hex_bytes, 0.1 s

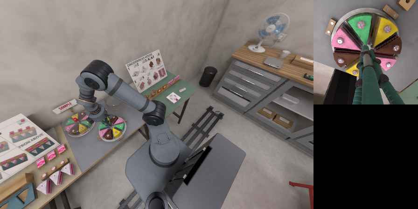R -373 724 351, -2 100 1, -48 -1 88, 5. Base. Camera 799, 0 80 60, 100 0 0

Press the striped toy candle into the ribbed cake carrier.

80380181F800800800FFF800800800
